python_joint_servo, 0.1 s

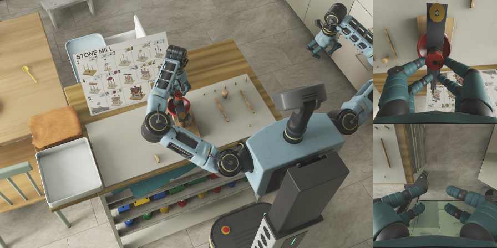R joints 126 72 -97 103 -72 114 -57, 409 -358 297, 0 0 -100, 1 -100 0, 34, tips 19 -25 109, 19 25 110, -19 25 109, -19 -26 110. L joints 118 50 -105 91 -73 96 124, 502 254 225, 0 0 -100, 9 100 0, 26, tips 19 21 130, 19 -22 131, -19 -11 127, -19 11 127. Torso joints 714. Base. Camera -533 636 1649, 51 -21 -83, -37 -93 1
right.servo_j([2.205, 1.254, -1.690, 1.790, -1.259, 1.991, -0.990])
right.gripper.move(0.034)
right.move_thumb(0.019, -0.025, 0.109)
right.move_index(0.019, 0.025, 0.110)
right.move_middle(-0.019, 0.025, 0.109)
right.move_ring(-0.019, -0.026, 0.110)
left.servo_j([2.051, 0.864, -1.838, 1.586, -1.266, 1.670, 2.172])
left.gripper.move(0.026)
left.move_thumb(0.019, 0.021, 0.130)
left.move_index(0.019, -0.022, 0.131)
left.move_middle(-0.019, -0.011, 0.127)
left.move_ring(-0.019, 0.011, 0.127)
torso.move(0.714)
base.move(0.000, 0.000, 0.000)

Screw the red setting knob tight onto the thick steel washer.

right.servo_j([2.206, 1.255, -1.689, 1.793, -1.258, 1.992, -0.989])
right.move_thumb(0.019, -0.027, 0.110)
right.move_index(0.019, 0.025, 0.109)
left.servo_j([2.012, 0.865, -1.775, 1.618, -1.285, 1.692, 1.581])
left.gripper.move(0.011)
left.move_thumb(0.019, 0.009, 0.127)
left.move_index(0.019, -0.003, 0.125)
left.move_middle(-0.019, -0.004, 0.125)
left.move_ring(-0.019, 0.005, 0.125)
